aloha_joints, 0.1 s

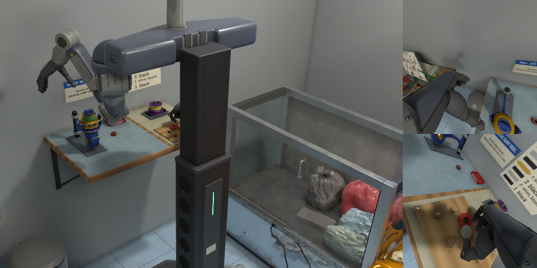R joints 28 -1 10 100 35 -85 -69, 381 -302 21, 0 0 -100, 85 53 0, 28, tips 16 17 107, 16 77 108, 6 43 74, -10 40 66, -21 39 59. L joints -25 49 30 110 -36 -115 21, 500 215 301, 8 -28 -96, -72 -68 14, 96, tips 15 12 123, 21 -106 124, 4 -106 125, -13 -107 122, -28 -104 102. Torso joints 688. Base. Camera -1107 882 987, 66 -58 -47, -65 -76 2
[-0.436, 0.856, 0.516, 1.913, -0.623, -2.015, 0.361, 1.00, 0.015, 0.012, 0.123, 0.021, -0.106, 0.124, 0.004, -0.106, 0.125, -0.013, -0.107, 0.122, -0.028, -0.104, 0.102, 0.484, -0.023, 0.178, 1.748, 0.610, -1.485, -1.204, 0.29, 0.016, 0.017, 0.107, 0.016, 0.077, 0.108, 0.006, 0.043, 0.074, -0.010, 0.040, 0.066, -0.021, 0.039, 0.059, 0.688, 0.000, 0.000, 0.000]

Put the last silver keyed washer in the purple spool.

[-0.436, 0.856, 0.516, 1.913, -0.623, -2.015, 0.360, 1.00, 0.015, 0.012, 0.123, 0.021, -0.106, 0.124, 0.004, -0.106, 0.125, -0.013, -0.107, 0.122, -0.028, -0.104, 0.102, 0.482, -0.031, 0.177, 1.717, 0.610, -1.451, -1.225, 0.23, 0.017, 0.021, 0.107, 0.017, 0.072, 0.108, 0.006, 0.043, 0.074, -0.010, 0.040, 0.066, -0.021, 0.039, 0.059, 0.688, 0.000, 0.000, 0.000]
